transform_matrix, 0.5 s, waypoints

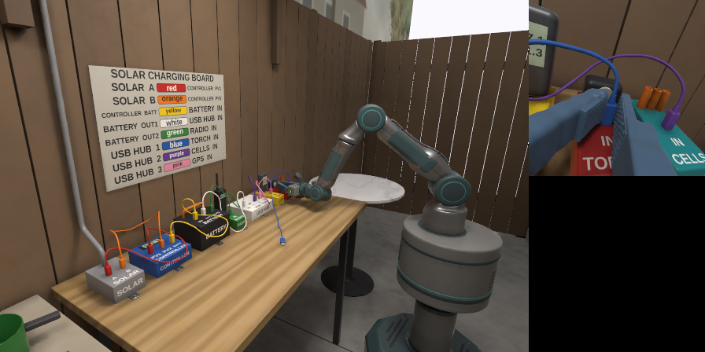R 715 191 64, 99 -13 -7, -13 -99 2, 12. Base. Camera -192 1325 513, 65 -71 -27, -74 -67 0
matrix: 0.071 -0.134 0.988 0.715 0.010 -0.991 -0.135 0.191 0.997 0.019 -0.069 0.064; gripper: 0.012
base: 0.000 0.000 0.000

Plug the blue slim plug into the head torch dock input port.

matrix: 0.084 -0.133 0.988 0.715 0.012 -0.991 -0.134 0.192 0.996 0.023 -0.081 0.056; gripper: 0.000
